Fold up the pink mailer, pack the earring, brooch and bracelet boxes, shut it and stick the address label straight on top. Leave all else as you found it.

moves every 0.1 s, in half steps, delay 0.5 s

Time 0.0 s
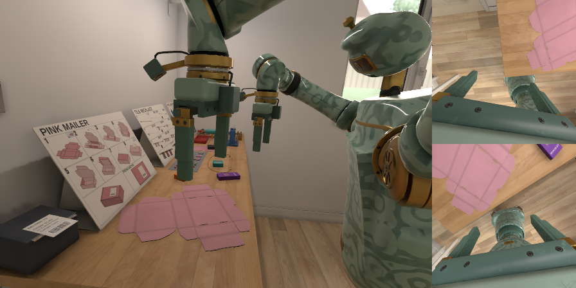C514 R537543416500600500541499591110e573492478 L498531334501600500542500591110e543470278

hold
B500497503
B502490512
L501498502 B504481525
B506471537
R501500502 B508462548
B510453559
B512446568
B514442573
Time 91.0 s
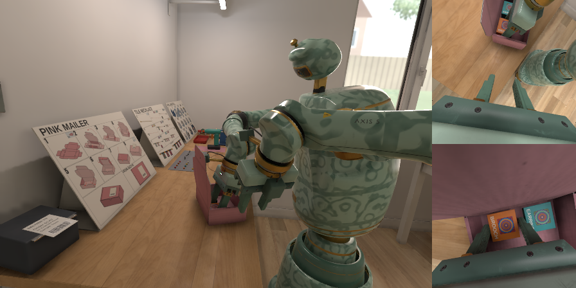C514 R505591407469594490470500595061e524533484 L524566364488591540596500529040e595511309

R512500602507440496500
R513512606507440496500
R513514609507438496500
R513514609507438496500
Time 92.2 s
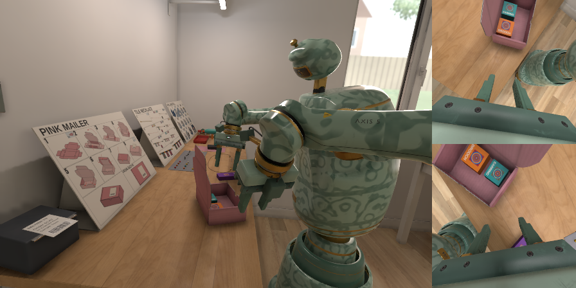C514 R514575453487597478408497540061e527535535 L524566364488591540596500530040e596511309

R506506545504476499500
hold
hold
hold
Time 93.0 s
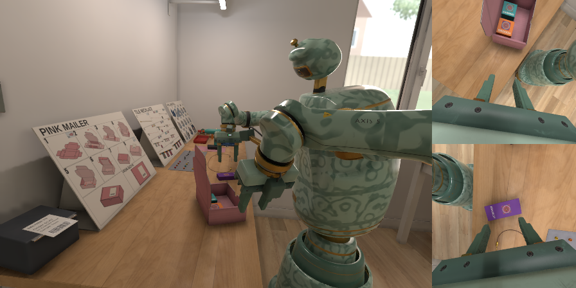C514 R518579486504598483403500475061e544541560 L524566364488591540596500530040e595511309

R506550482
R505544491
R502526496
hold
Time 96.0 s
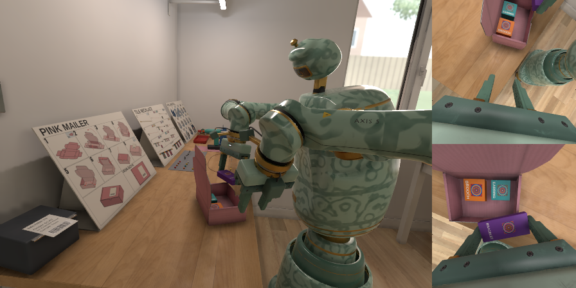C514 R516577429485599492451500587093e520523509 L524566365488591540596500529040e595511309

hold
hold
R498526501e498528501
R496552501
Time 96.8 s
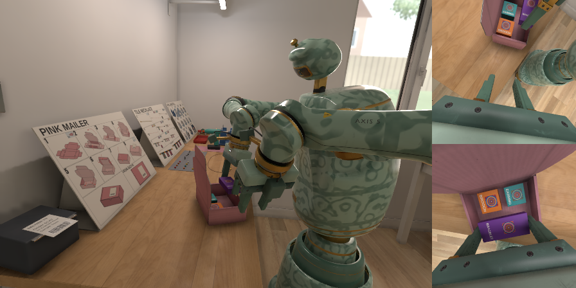C514 R515578418483598495470500595093e522519493 L524565364488591540596500530040e595511309

R501524502
hold
hold
R500498500
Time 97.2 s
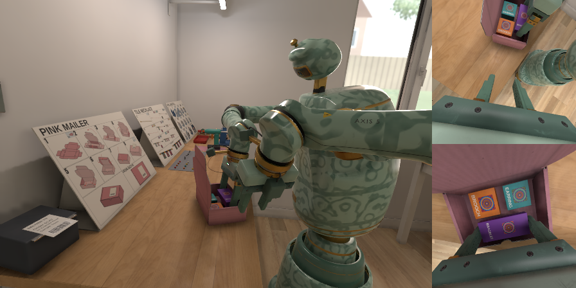C514 R514590418483598495470500595093e522528492 L524565364488591540596500530040e595511309

R500500500500500500510
R500500500500500500507
hold
hold
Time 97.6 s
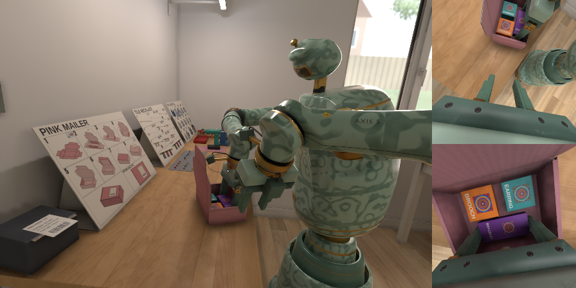C514 R514594418483598495470500595093e522531493 L524565364488591540596500530040e595511309

R501490502
R504452502
R507414505498498501500
R500406518497488503500
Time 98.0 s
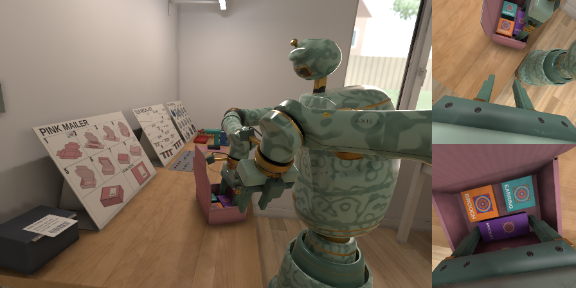C514 R514594418483598495470500595100e522531493 L524566364488591540596500530040e595511309

R491418536493474504500e493470558 L495500504501500502500
R480442551488456505500e493510586 L462502516511502504500
R471464563485442507500e497542606 L427504532519504505500
R465480568482436510500 L415508545524504506500
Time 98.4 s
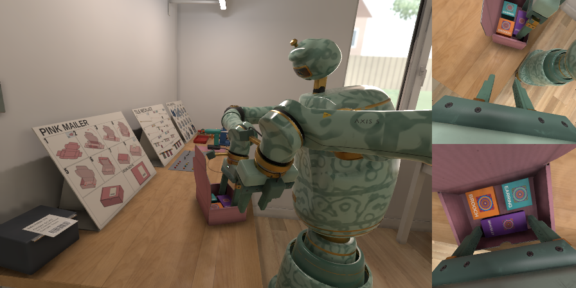C514 R515588418483598495470500595100e522529493 L524566364488591540596500529040e595511309

R463484572482434510500 L423508554521504506500
R464486569483434511500 L447504562512502505500
R461488563482434510500 L465504568
R452490558481434511500 L476506572
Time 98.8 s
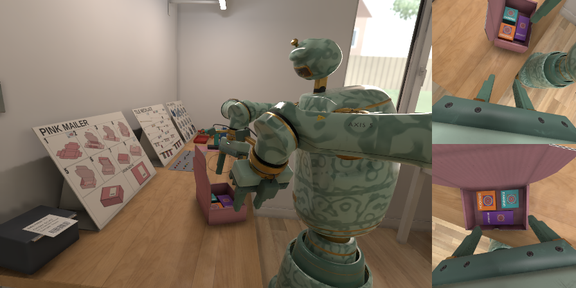C514 R512573426482597484449505586100e520522504 L519566367487588545596500529040e593512309

R442490556481434511500 L479506572
R434492549482432513500e516540513 L482504572
R431492542483432511500e504526489 L482504567
R430496537482434510500 L489504543
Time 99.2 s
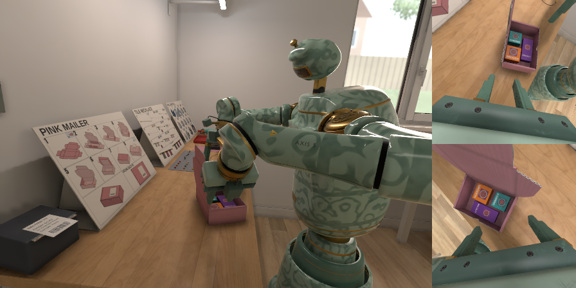C514 R505570439488593465415509552100e523534526 L505568378486582555597499526040e576521308

R433496532482440510500
R457496520489460509500
R484496506497484505500
hold
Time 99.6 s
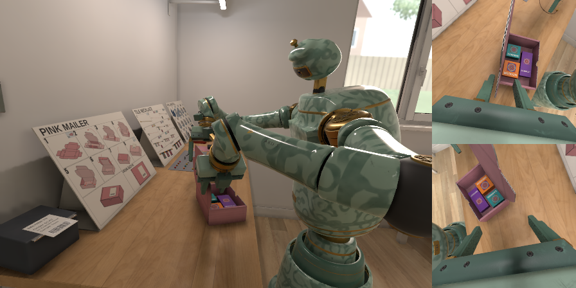C514 R493568450503586450400506505100e528544535 L501569393485582555596500526040e563529311

hold
R473502470501500502460 L500498500500500500460
R447502440500500500460
R456504412500500500460
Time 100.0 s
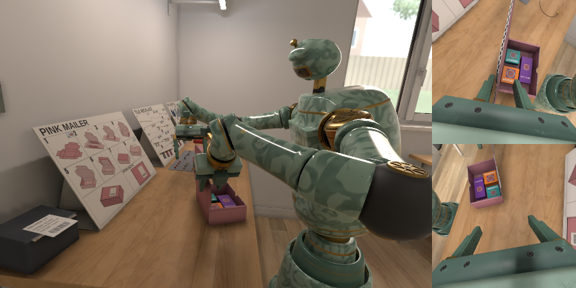C514 R481567456518581445405501470100e526545528 L500569397485582555596500526040e557531313

R486504408501502502479
R520502424 L503500500
R543502446
R558502476
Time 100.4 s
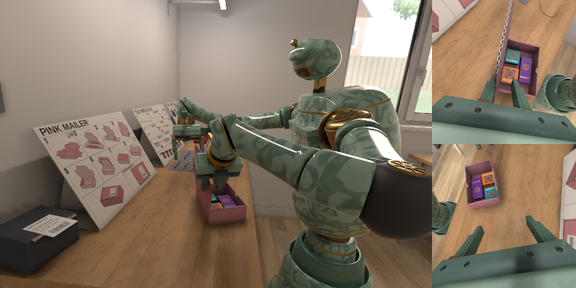C514 R478567452518582445405500469076e525544525 L500569397485582555596500527016e558531313

R560502497
R550504492
R539506472
R528506456
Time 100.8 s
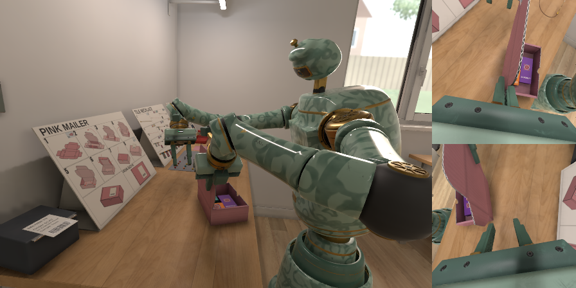C514 R475568437518582445405500470040e522541509 L500569396485582555596500527002e557531313

R521506454
R514502467
R507500486
hold
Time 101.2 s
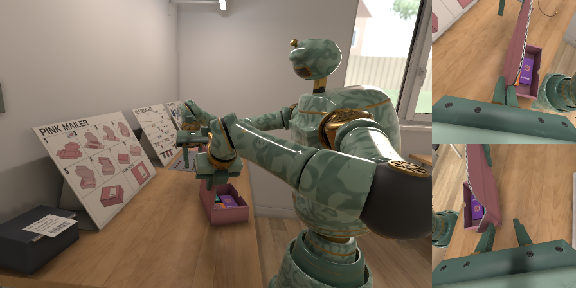C514 R487569433516582445404499470040e524546514 L500569397485582555597500526002e558531313

hold
hold
hold
R500498500500500500460
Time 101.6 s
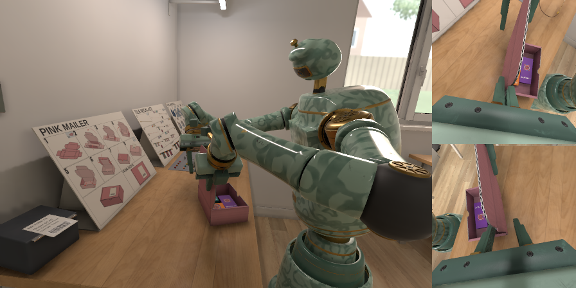C514 R491570426517582445405500470040e524547510 L500569396485582555596500527002e558531313

hold
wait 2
L503500500502502499500
hold
hold
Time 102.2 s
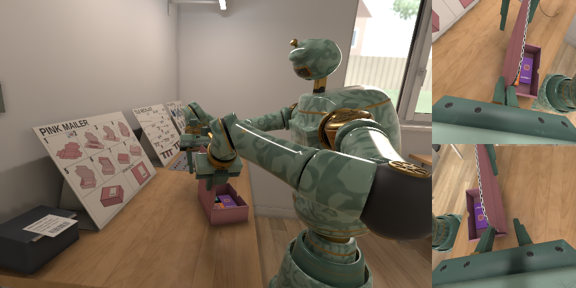C514 R491570426517582445405500470035e524547510 L500569396485582555596500527002e558531313

hold
L504500502502502499539
hold
hold
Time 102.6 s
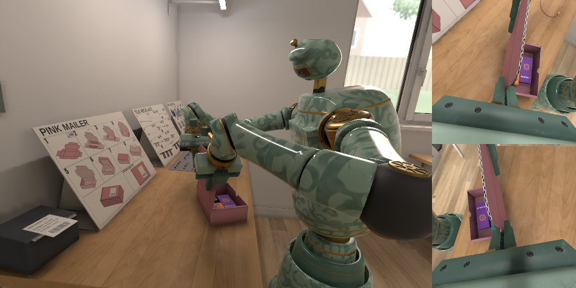C514 R491570426518582446405500468004e524547510 L500569396484582555596501527002e558531313

L500498500
L505498475
L518494433
L524492400
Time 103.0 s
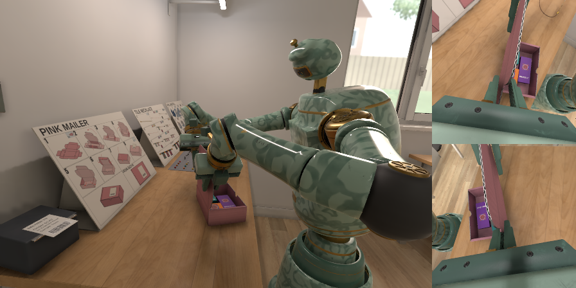C514 R491570426517582445405500470003e524547510 L500569396485582555597500526037e558531313

L517490389
L486492411
L441494450
R500500500 L427498506
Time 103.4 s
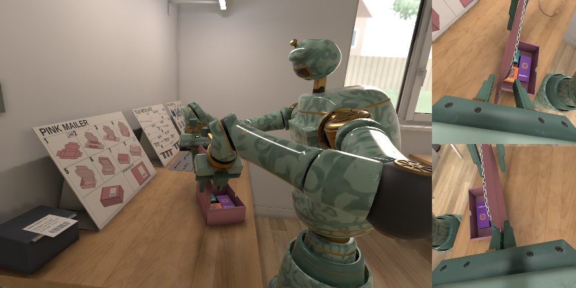C514 R491570426517582445405500470003e524547510 L501569393485582555597500526041e559531312

L453502560
L497502575498498501500
L536500559
L549502540
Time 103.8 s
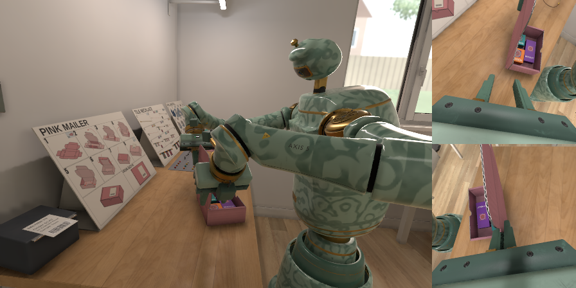C514 R491570426517582445405500470003e524547510 L502568375485582556597500526041e574522309

L540506548
L518508556e479510507
L500508557e460514515
L494502546
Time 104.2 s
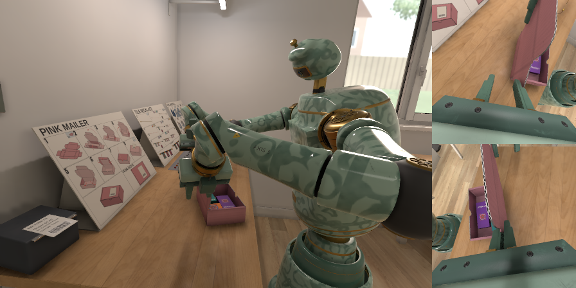C514 R491570426517582445405500470003e524547510 L494568383485582555596500526040e562530312

L496500524
hold
hold
L501500502500500500460
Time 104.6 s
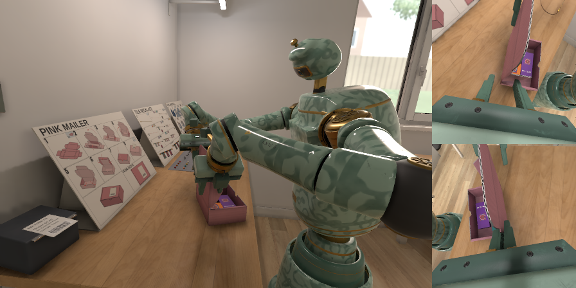C514 R491570426517582446405500470003e524547510 L500569392485582555596500527041e562529311

hold
hold
L503498500
hold
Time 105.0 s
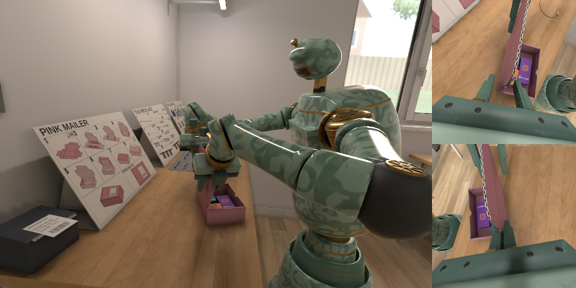C514 R491570426517582445405500470003e524547510 L499569397485582555596500526041e557531313

L500498500
hold
hold
hold
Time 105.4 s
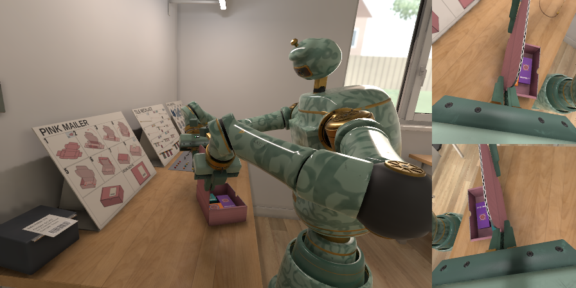C514 R491570426518582446405500469003e524547510 L499570397485582555597500526004e557531313

hold
hold
hold
R500500500500502500525
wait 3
R496478514
R487444537
R476418549
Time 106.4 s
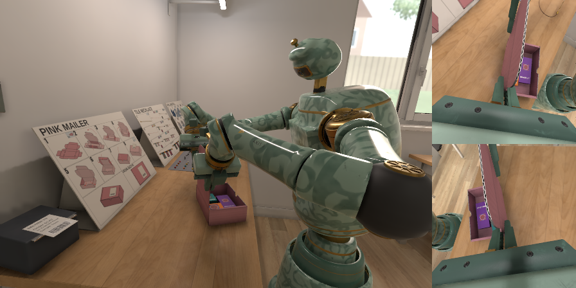C514 R491570426518582446405500469021e524546510 L499569397485582555597500526004e557531314

R463412543
R455428509
R450454461
R472480422
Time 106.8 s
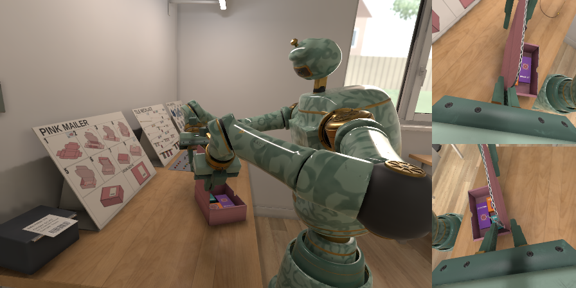C514 R490567428518582446405500470028e524546510 L499570397485582555596500526004e557531313

R510494403 L502498499
R543500417
R561506455
R562514490498500501500
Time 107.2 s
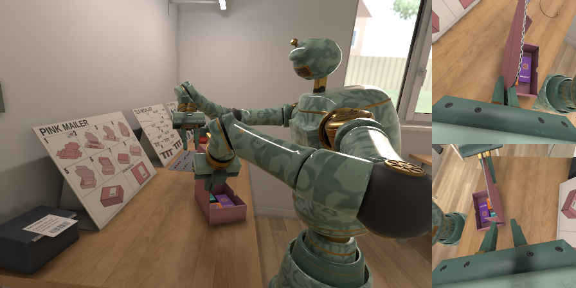C514 R482551433518582445405500470028e521533512 L499569397485582555596500526004e557531313

R556524505
R548540504
R537550503
R524544501
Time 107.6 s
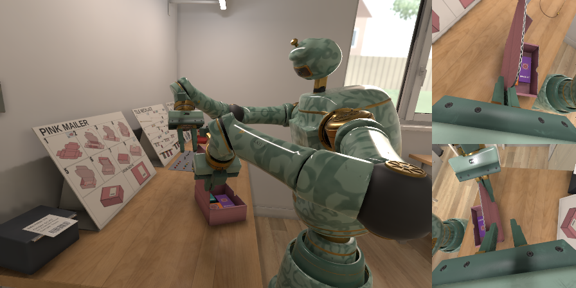C514 R483550418518582446405501470028e521528496 L499569397485582555596500526004e557531313

R511528501
hold
R503502500
hold
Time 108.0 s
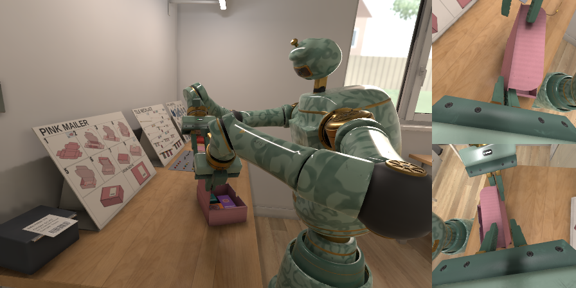C514 R494555418517582445405499470028e521535504 L500570397486582555597501524004e557531313

L500498500500498500540
L500498500500498500540
L501498502500500500540
L501500502502500499540
L500500500502500499540
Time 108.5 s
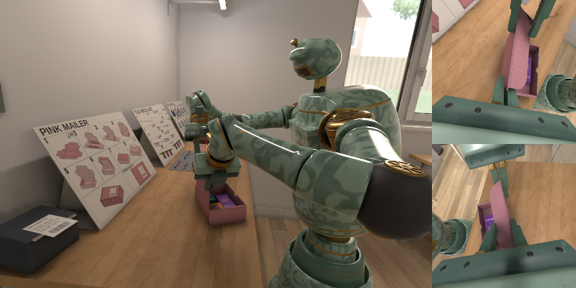C514 R496559418517582445405500470029e522540506 L499570397485582555597500526004e557531313

L502500499500500500527
hold
hold
L505494481
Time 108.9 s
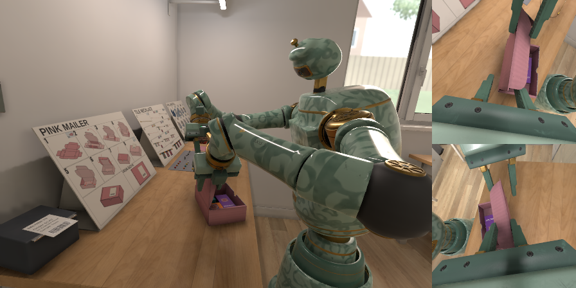C514 R496559418518582445405500469029e522540506 L499569397485582555596500526052e557531314

L513488440
L505490412
L483496410
L453510430500498500500
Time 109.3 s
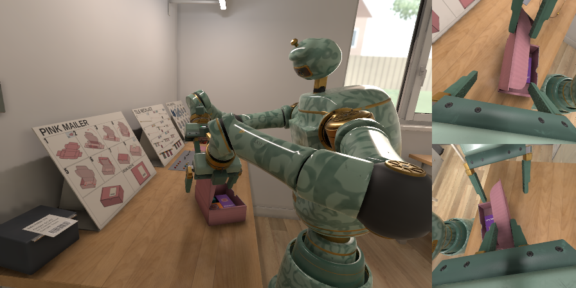C514 R496559418518582445405500469029e522540506 L499569397485582555596500526110e557531313

L426522460
R505504503503500500500 L419536497500498500500
R518510509507498502500 L431544536
R530514514511498504500 L450548565
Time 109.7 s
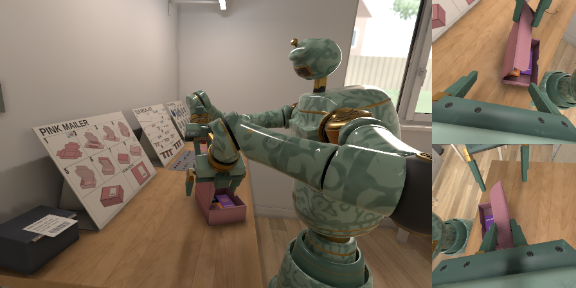C514 R496559418518582445405500469029e522540506 L501568389485582555596500527110e565527310

R534516516512498505500 L467546585498498501500
R533518514514498507500 L477544592
R530520511515500508500 L484542591e447530536
R527524511516502510500 L493534576
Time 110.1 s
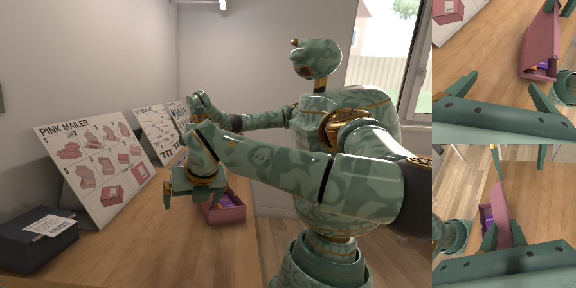C514 R497559418518582446405500469029e522540506 L488572377485582556596499527110e560530312

R527526511516502513500 L505518556
R528526508514502520497 L510506531
R524528506510504531509 L510500515
R519534505508508540500e505516512
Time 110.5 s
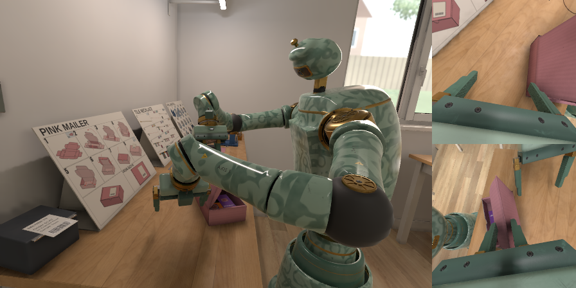C514 R502562420516586451405500468029e522539509 L480581390485582555596499528110e547539319

R518536506506510545500
R515536503505508543500 L504502507502498499500
R513532503503506541500
R508528501504506536500
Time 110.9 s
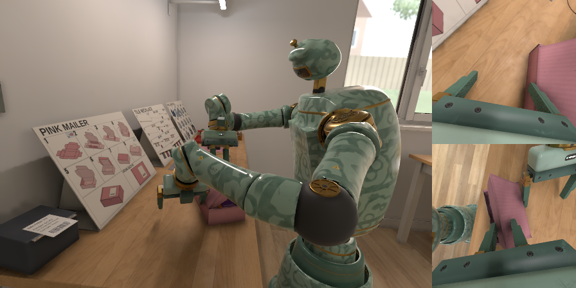C514 R509567423506592462405493469029e522538511 L479586403484582554596500528109e541542324

R506520501502504524500
R506514501500502516500
R506512501500502513500
R504510499500502510500
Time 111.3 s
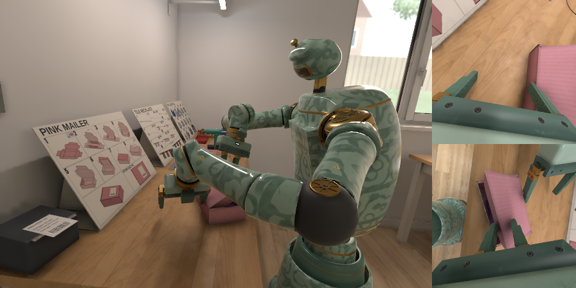C514 R513574424475591467410466474029e522540512 L480586404484582554596501528109e542542324

hold
hold
hold
R506504501506498482511
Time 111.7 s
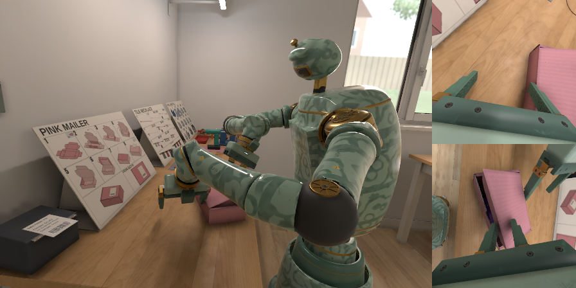C514 R514578425457585470417449476029e522542511 L480587404484582555596500528109e541542324

R513508503512496464500
R517510504514496454500e498490491
R515512503513496456500
R510510502512498464500
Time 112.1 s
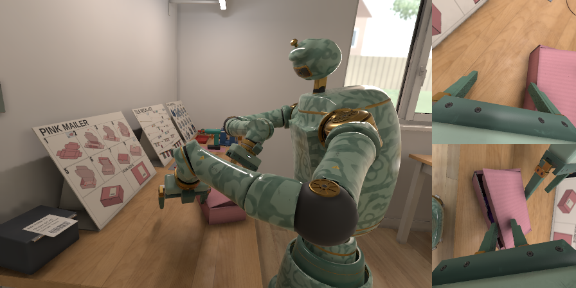C514 R515579425452583470419445477029e523543510 L480587404484582555596500528109e541542324

R506510501508498472500
R503512500508498478500
R503512500506498479500
R501506502504500486500
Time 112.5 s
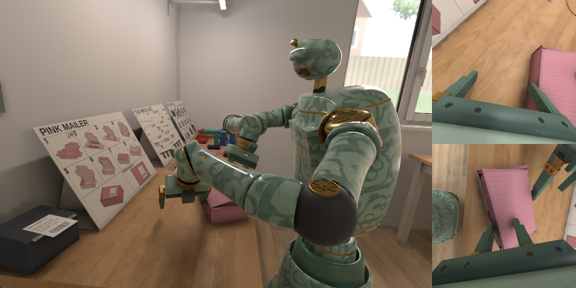C514 R516581425470592476411464472040e522540509 L480587405484582555596500529110e541543324

R501502502
R501502502502500499500
hold
hold
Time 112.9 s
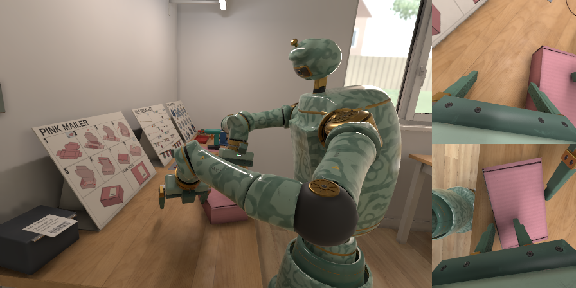C514 R518583426492598482406486469040e522540507 L480587405484582555596500529110e541543324

R498464510500500500478 L503474482500500500460
R489430522497500500500 L505448462500500500460
R465436539487504497500 L506434454500500500460
R439470558479506494500e510526575 L500440453498502501460
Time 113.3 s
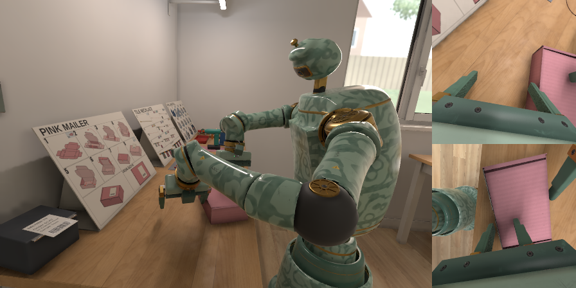C514 R518584426498599484405493468040e522539506 L480587405484582555596500529110e541543324

R421492568474508490500 L469460447489508509470
R418494570471508490500 L437478440477514516500
R418492568471508490500 L422488437473516520500
R421492568471508490500 L418490438471516521500
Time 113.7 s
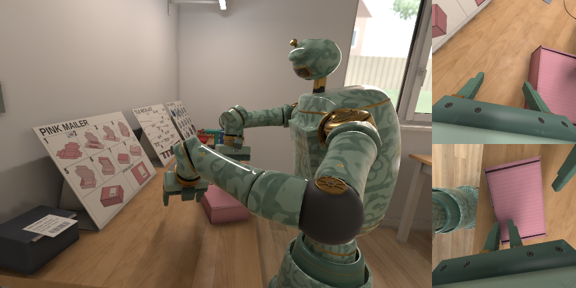C514 R517579427498599484405493468018e521534508 L480584402484582555596500529083e543540322

R421492568472508492500 L415490435471516521500
R421492568472510492500 L415490435469516523500
R420492566472510492500 L417488434469516523500
R421492568471508490500 L417488434469516523500
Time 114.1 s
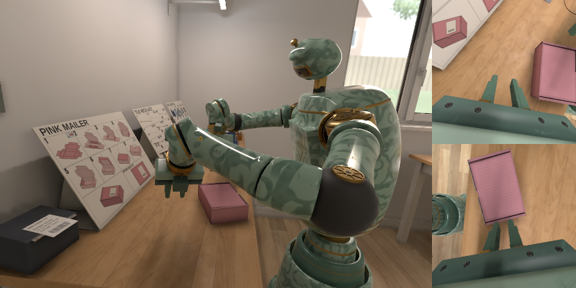C514 R503573440503594467404494474018e524541524 L474573390481585550597508523028e544536321

R421492568471508490500 L417490434469514523500
R429492562474508493500 L418490436469514523500
R454494538483506496500 L417490434469516523500
L422490440472514523500
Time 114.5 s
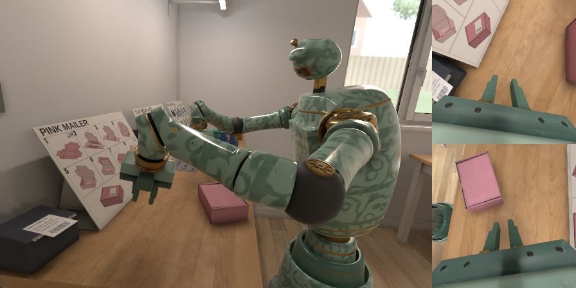C514 R486571454507585448402496481018e529547533 L457571377473590535596525508028e536535326

L451494460482508515500
L482496484491504508500
hold
hold
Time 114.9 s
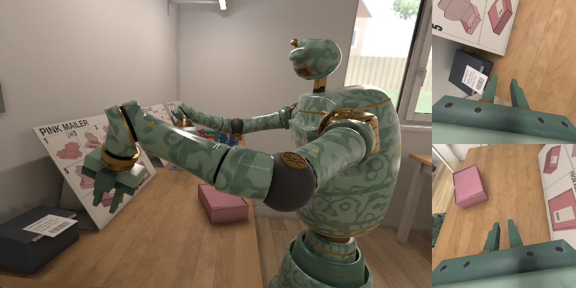C514 R470570468509572431401500487018e529547534 L440569363463591520591539490028e529535333

L487522500
L476542502500502500500
L473542505
L478530505
